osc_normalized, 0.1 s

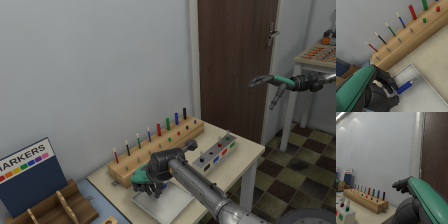R 488 -127 141, 31 79 -53, 69 19 70, 96, tips 15 -12 123, 21 106 124, 4 106 125, -13 107 122, -28 104 102. L 540 422 38, -1 0 -100, -100 2 1, 9, tips 15 -34 124, 24 -59 125, 6 -58 125, -10 -41 64, -21 -40 58. Base. Camera 114 709 610, 64 -57 -51, -70 -70 -10

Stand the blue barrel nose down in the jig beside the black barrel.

[0.000, 0.000, 0.000, 0.000, 0.000, 0.000, -1.00, 0.000, 0.000, 0.000, 0.000, 0.000, 0.000, 0.000, 0.000, 0.000, 0.000, 0.000, 0.000, 0.000, 0.000, 0.000, -0.001, 0.000, 0.113, 0.000, 0.000, 0.000, 0.87, 0.000, 0.000, 0.000, 0.000, 0.000, 0.000, 0.000, 0.000, 0.000, 0.000, 0.000, 0.000, 0.000, 0.000, 0.000, 0.000, 0.000, 0.000]
